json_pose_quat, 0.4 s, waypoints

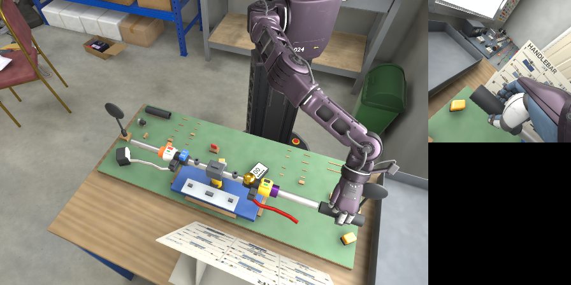R 690 -69 1002, 0 0 -100, 86 -50 0, 26, tips 13 20 104, 20 59 105, 5 59 105, -8 35 48, -18 35 44. Base. Camera 936 -408 1725, -59 4 -80, 13 99 -5
{"arm": {"position": [0.690, -0.069, 1.002], "rotation": [0.000, 0.867, 0.498, 0.000], "gripper": 0.026, "thumb": [0.013, 0.020, 0.104], "index": [0.020, 0.059, 0.105], "middle": [0.005, 0.059, 0.105], "ring": [-0.008, 0.035, 0.048], "little": [-0.018, 0.035, 0.044]}, "base": [0.000, 0.000, 0.000]}

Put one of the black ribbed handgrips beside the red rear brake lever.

{"arm": {"position": [0.686, -0.075, 1.002], "rotation": [0.003, 0.867, 0.498, -0.005], "gripper": 0.011, "thumb": [0.016, 0.049, 0.093], "index": [0.018, 0.043, 0.100], "middle": [0.004, 0.044, 0.100], "ring": [-0.008, 0.035, 0.047]}}
